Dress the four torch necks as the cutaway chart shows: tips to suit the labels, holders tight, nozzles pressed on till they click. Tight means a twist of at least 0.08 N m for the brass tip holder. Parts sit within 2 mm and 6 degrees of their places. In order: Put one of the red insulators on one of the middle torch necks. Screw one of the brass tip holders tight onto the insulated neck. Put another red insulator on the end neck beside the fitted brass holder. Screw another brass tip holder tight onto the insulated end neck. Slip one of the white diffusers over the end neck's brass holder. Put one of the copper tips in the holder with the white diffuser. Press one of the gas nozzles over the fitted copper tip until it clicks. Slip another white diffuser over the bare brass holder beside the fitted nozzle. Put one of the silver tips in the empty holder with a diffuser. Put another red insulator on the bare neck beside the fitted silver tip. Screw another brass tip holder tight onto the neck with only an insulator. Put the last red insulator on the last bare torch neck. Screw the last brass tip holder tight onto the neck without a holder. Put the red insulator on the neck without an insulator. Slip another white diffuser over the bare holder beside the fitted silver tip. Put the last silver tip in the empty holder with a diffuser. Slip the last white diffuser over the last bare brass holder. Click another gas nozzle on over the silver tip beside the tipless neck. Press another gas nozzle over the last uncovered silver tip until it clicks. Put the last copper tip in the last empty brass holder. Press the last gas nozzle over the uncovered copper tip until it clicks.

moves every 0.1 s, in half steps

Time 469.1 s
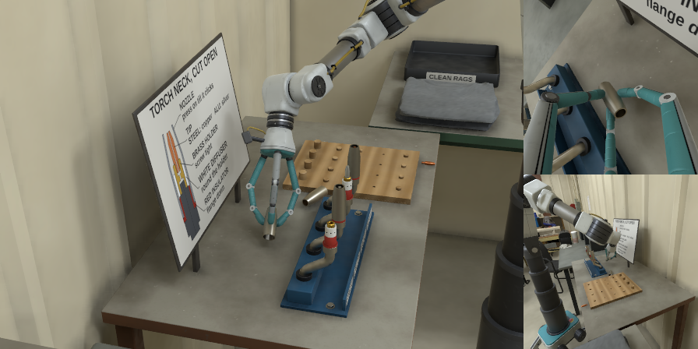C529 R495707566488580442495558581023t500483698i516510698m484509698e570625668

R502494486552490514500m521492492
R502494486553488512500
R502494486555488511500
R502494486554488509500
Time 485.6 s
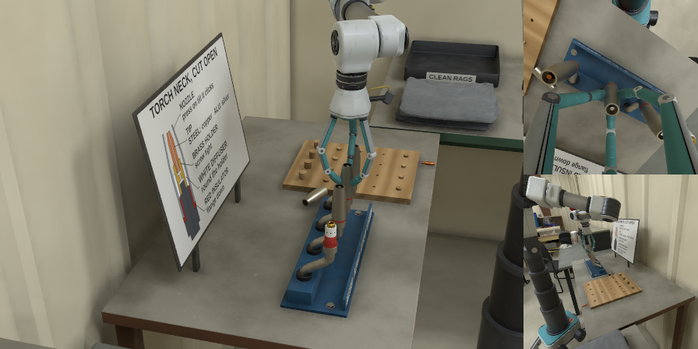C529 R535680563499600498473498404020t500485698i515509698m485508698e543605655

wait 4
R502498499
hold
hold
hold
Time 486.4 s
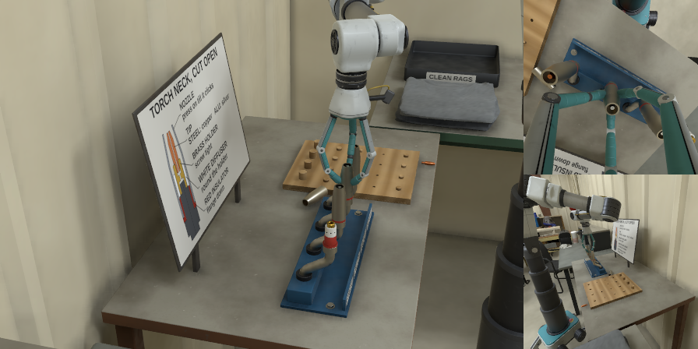C529 R535680563499600498473498404020t500485698i515509698m485509698e543605655

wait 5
Rt500522492i471483487m529483487
Rt500504499i495497499m505497499
Rt500499500i501500500m499500500
Rt500499500i501500500m499501500
Rt500499500i501500500m499501500
Rt500498500i501501500m498501500
R504498498t500494500i504502500m495503500
Rt500493501i505503500
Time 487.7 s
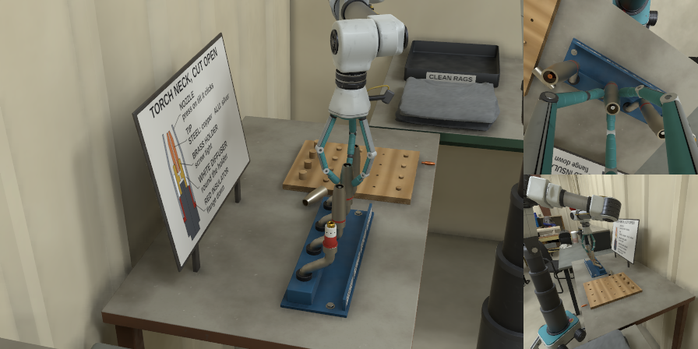C529 R535680563499600498473498404030t500480698i519512699m481511699e543605655

Ri504502500m496502500
Rt500497501i502500500
hold
R504496498
R504486498502500499500
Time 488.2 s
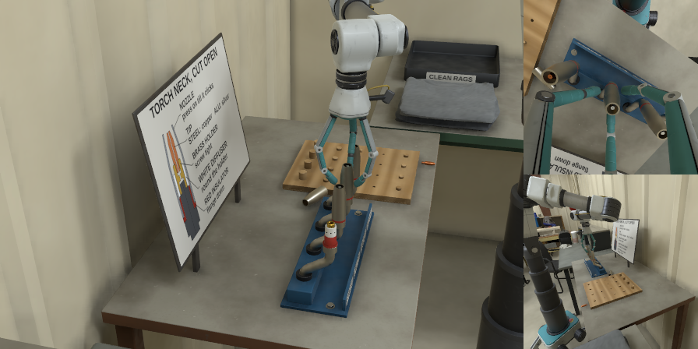C529 R535680563499600498473498404040t500474699i523513699m477513699e543605655

R504462498
R500436496t500504500i497498500m503498500
R490414494i496498500
R479406502500504500500m503498500
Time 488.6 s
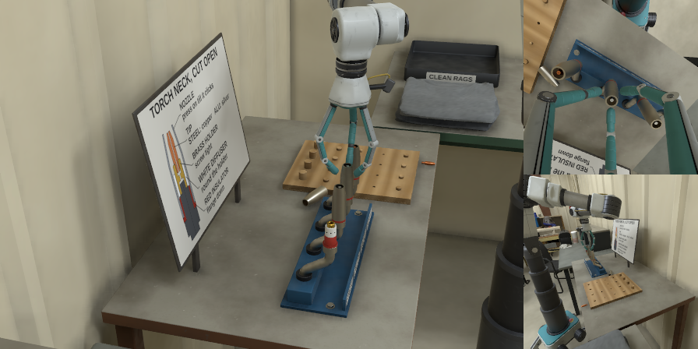C529 R535672563499600499473498404034t500477699i521512699m480512699e542601655

R467416519500512496500t500506498i492496498m508496498
R461432547500522491500t500501500i500500501m500500501
R454448579499530489500t500499501i501501501m499501501
R452458605498536487500m497501501
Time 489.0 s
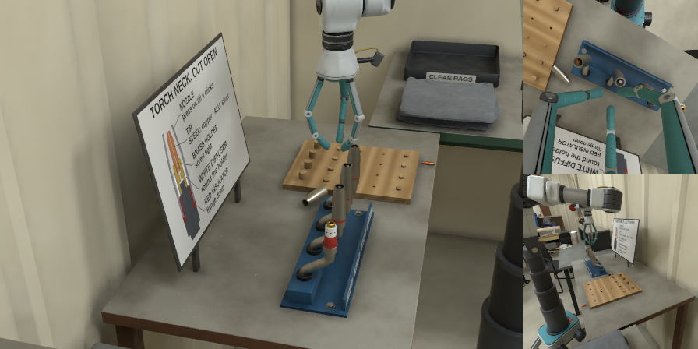C529 R529661568503600498464499407029t500479699i518511700m482511699e543594659

R452466623498538487500
R454474631500540487500
R463482635501542484500
R477494637501542484500
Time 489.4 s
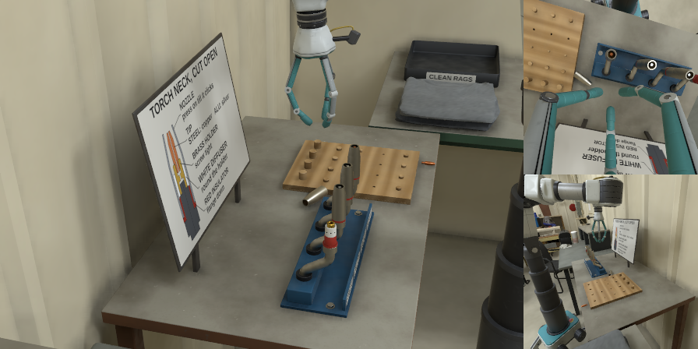C529 R521656588509599496445502416030t500478700i518511700m481511699e554588673

R501512636504542485500
R526528632504542485500
R550544623505540484500
R567556612505540484500
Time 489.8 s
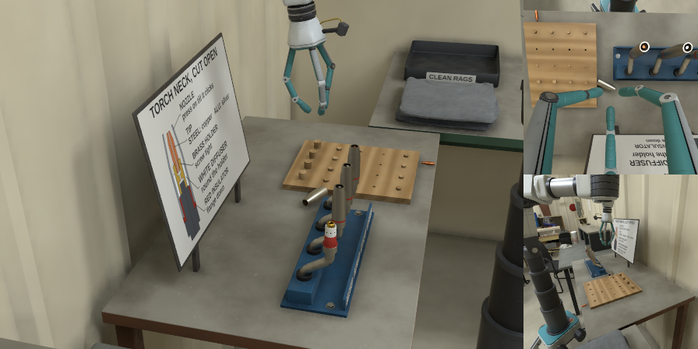C529 R524660609517598494428508431030t500478700i518511700m481511699e569584685

R580562601505540484500
R590562591506542486500
R598560585508542485500
R606556579510540484500
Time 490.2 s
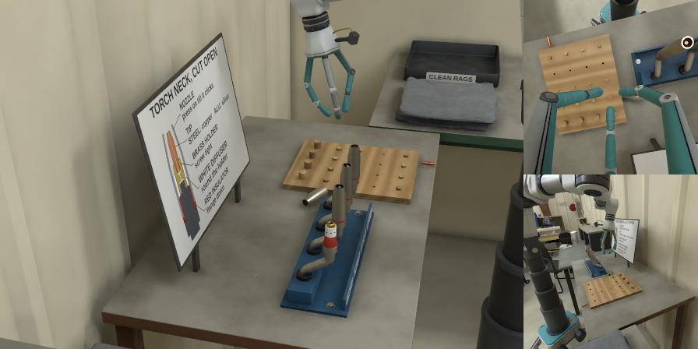C529 R537670625524597492416517449030t500478700i518511700m481511699e584578692

R613552573509540482500
R619550568509540482500e583458523
R623546563509540482500e586458520
R624544561510540484500
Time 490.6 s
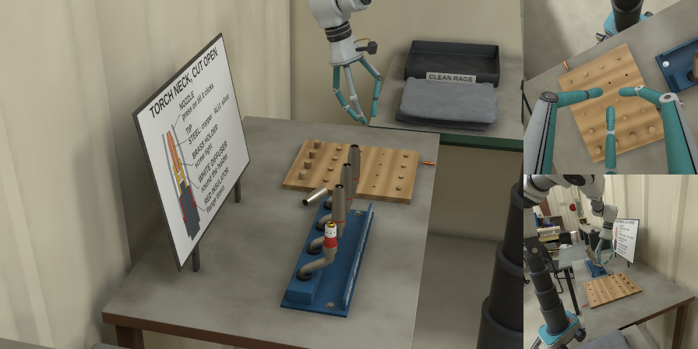C529 R555678636531595491409527469030t500478700i518511700m481511699e597572696

R625544558512540483500
R627544557512538483500
R624548556513538482500
R622556551513538482500
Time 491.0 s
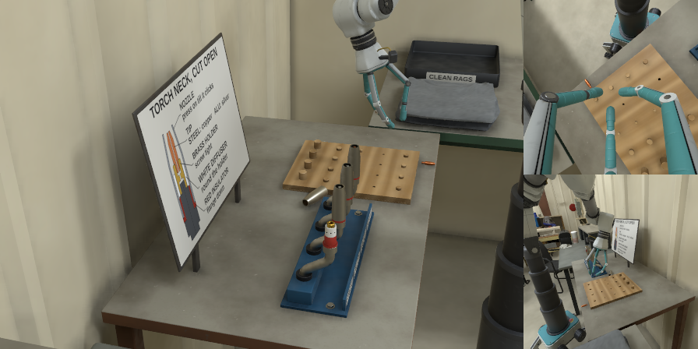C529 R575686645538592489407537491030t500478700i518511700m481511699e608565697

R616570545515538481500
R604582537515536481500
R586594524513534482500
R564594512513530485500
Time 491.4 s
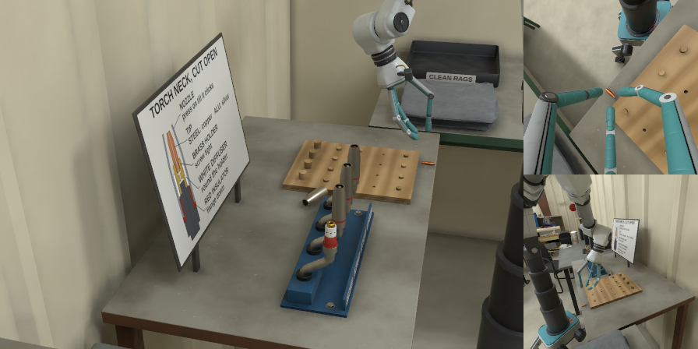C529 R592698652545589487412546512030t500478700i518511700m481511699e608564697

R544584503510522488500
R526564498508514494500
R513538496
hold
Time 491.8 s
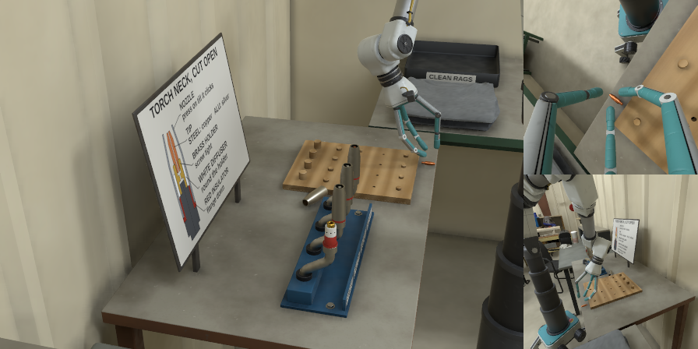C529 R598709652548587486417550523030t500478700i518511700m481511699e602570697

hold
hold
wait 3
R501498497
R498498496
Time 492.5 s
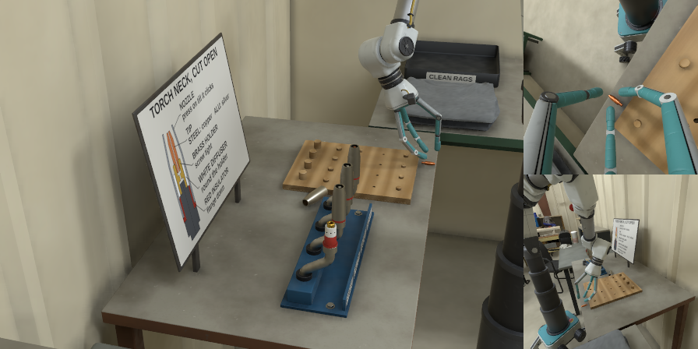C529 R598710652548587487416550524030t500478700i518511700m481511699e601570697

hold
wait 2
Rt500502500i498499500m501500500
Rt500503499i497498499m502499499
Rt500514495i483490494m517491494
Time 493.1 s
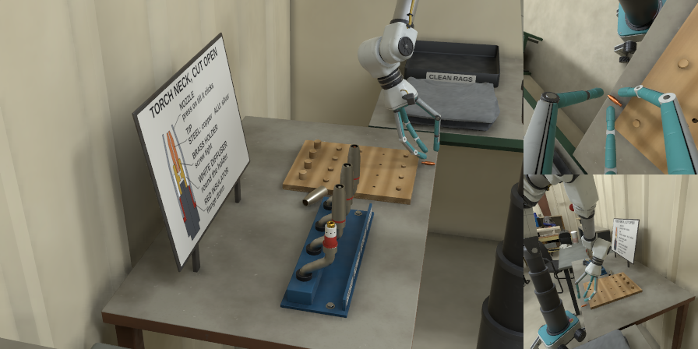C529 R598710652548587487416550524027t500480699i517510699m482510699e601571697

Rt500503500i498498500m503499500
Rt500506499i492495498m507496498
Rt500495502i507504503m494503503
R504500498t500496501m496502502
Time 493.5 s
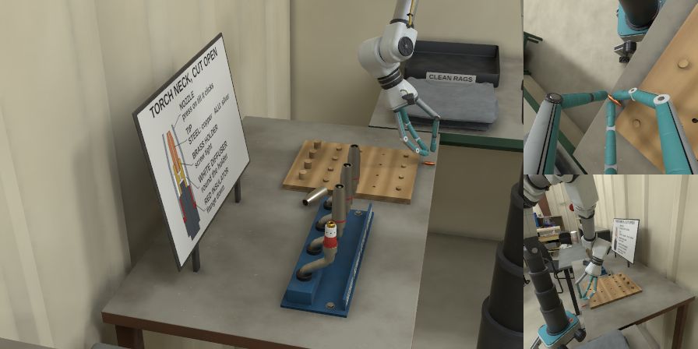C529 R598710652548587487416550524010t500488698i509505697m490506697e601571697

R508508503
R513518509
R518526513499498498500
R519530515
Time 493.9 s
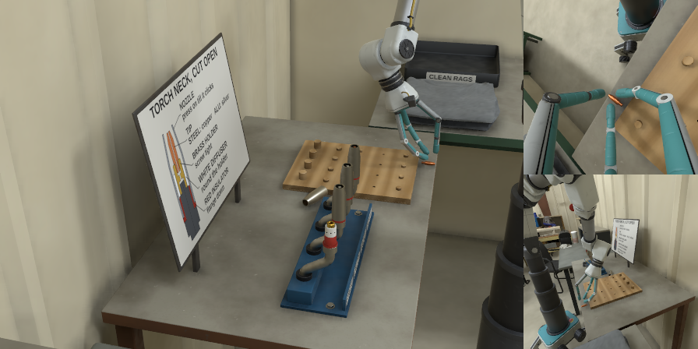C529 R599713653548587487417550523021t500483699i514508699m486508699e600572697

R517524512
hold
hold
hold
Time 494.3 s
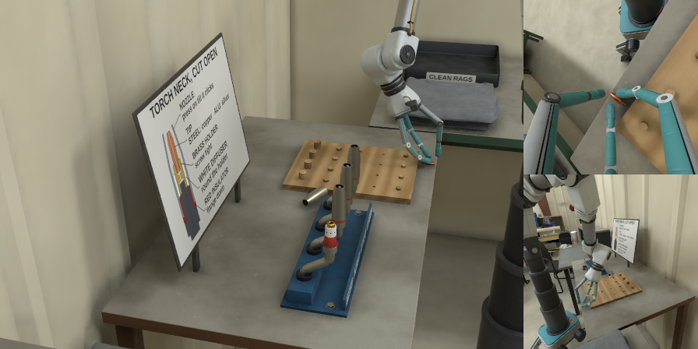C529 R601716655549586487417551523021t500483699i514508699m486508699e599573696

hold
R501500497
R503504496
R503508496
R504510498
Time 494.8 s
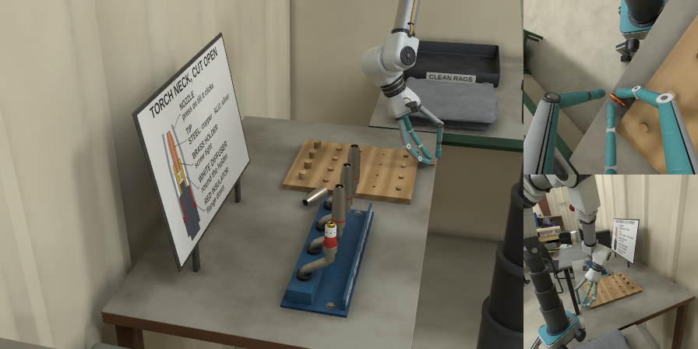C529 R601717654549586487417550523021t500483699i514508699m486508699e599574696

R504512498
R504510498
R504508498
R504506498
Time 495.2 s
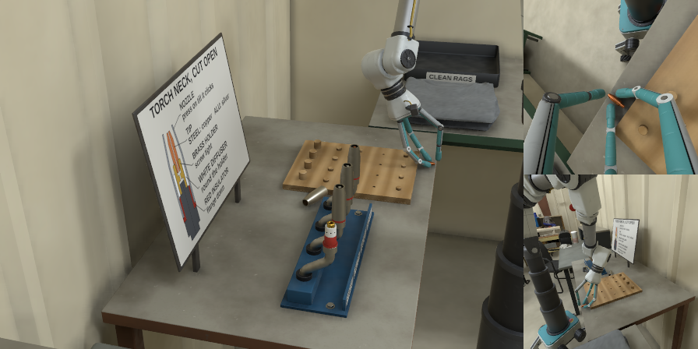C529 R601719654549586487417550523021t500483699i514508699m486508699e597575696

hold
R502504499
R504498498
hold
Rm499502501
Ri500502501
R501498497i501502501
hold
Ri499500500m500500501
R502500499t500503499i494497498m505497498
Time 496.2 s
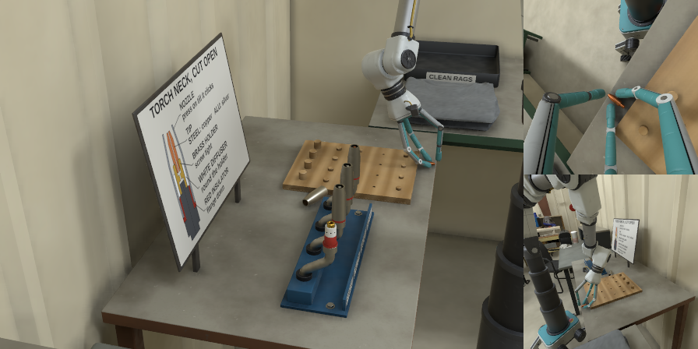C529 R601719654549586487417550523020t500483699i514508700m486508700e597575696

R502502499
Rt500503499m505497498
Rt500502500i498499500
R503498496
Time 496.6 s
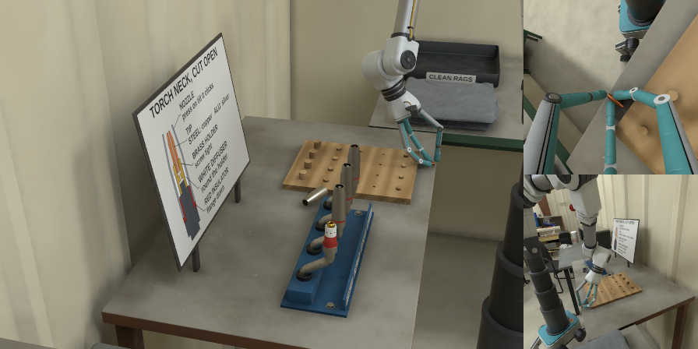C529 R601719655549586487417550523011t500486698i509505698m490505698e597575696

Rt500501500i498499500
Rt500501500m502499500
Rt500501500i498499499
Rt500501500m503499500
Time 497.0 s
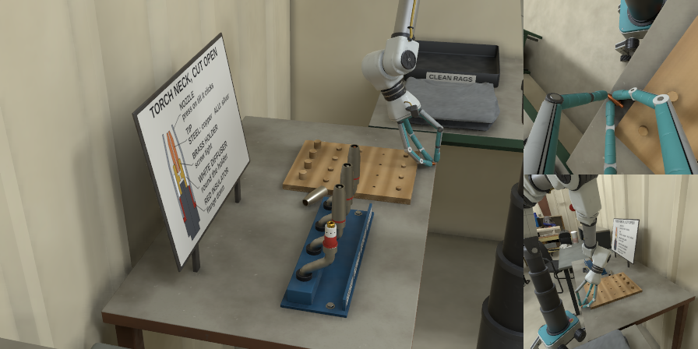C529 R601719654549586487417550523009t500488698i509505698m490504698e597575696

Rt500501500i497499500
Rt500501500i497499500
hold
hold
